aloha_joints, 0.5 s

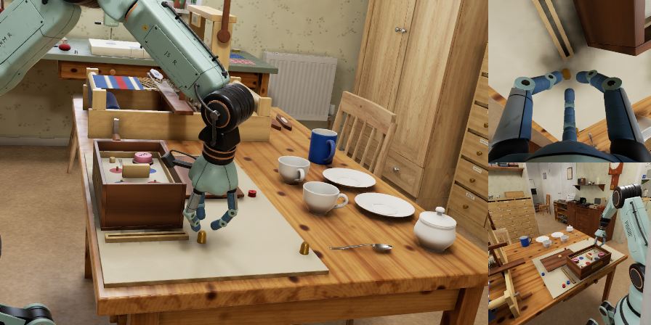R joints 41 26 93 22 61 -79, 392 -283 58, 2 24 -97, 90 41 12, 26, tips 0 -22 147, 18 10 146, -18 10 146. Torso joints 114. Base. Camera -51 -1200 524, 47 83 -31, 88 -45 12
[0.721, 0.460, 1.630, 0.385, 1.068, -1.377, 0.18, 0.000, -0.022, 0.147, 0.018, 0.010, 0.146, -0.018, 0.010, 0.146, 0.114, 0.000, 0.000, 0.000]

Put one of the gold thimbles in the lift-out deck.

[0.717, 0.468, 1.636, 0.386, 1.054, -1.387, 0.19, 0.000, -0.022, 0.147, 0.018, 0.011, 0.146, -0.019, 0.011, 0.146, 0.114, 0.000, 0.000, 0.000]
